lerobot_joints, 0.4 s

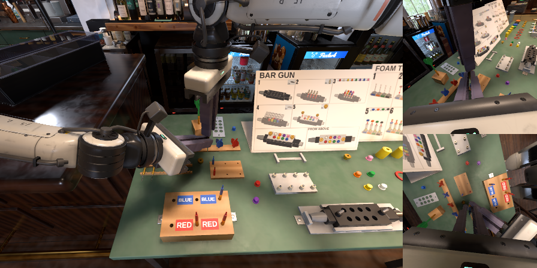R joints 117 10 -105 79 -62 86 1, 472 -11 1065, 0 0 -100, -90 43 0, 16. L joints 104 43 -117 133 20 -38 84, 467 -5 1020, 59 -63 -50, -73 -68 0, 7. Torso joints 377. Base. Camera 152 2 1350, 72 1 -69, 2 -100 0
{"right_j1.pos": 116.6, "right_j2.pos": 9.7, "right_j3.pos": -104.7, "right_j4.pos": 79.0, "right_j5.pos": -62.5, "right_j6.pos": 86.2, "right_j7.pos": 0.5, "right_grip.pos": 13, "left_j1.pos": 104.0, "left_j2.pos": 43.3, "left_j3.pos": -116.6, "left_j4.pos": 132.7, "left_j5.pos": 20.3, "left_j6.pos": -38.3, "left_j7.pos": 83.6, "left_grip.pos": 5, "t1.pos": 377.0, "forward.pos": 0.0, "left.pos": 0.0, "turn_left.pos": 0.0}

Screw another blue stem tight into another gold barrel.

{"right_j1.pos": 112.5, "right_j2.pos": 10.8, "right_j3.pos": -98.7, "right_j4.pos": 79.5, "right_j5.pos": -67.7, "right_j6.pos": 89.9, "right_j7.pos": -52.4, "right_grip.pos": 13, "left_j1.pos": 104.1, "left_j2.pos": 43.2, "left_j3.pos": -116.6, "left_j4.pos": 132.7, "left_j5.pos": 20.3, "left_j6.pos": -38.3, "left_j7.pos": 83.6, "left_grip.pos": 0, "t1.pos": 376.8, "forward.pos": 0.0, "left.pos": 0.0, "turn_left.pos": 0.0}
